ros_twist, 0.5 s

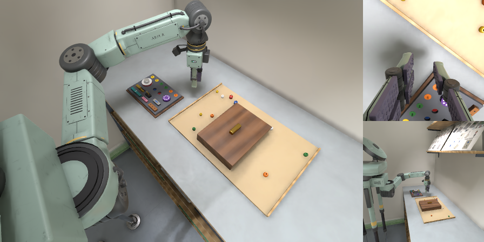R 690 244 93, 0 0 -100, -76 -65 0, 28. Base. Camera 330 -181 587, 32 48 -81, 81 -59 -3

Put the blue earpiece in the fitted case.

twist: {linear: {x: 0.086, y: -0.121, z: -0.004}, angular: {x: 0.01, y: 0.02, z: -0.70}}
gripper: {position: 0.028}
cmd_vel: {linear: {x: 0.000, y: 0.000}, angular: {z: 0.000}}
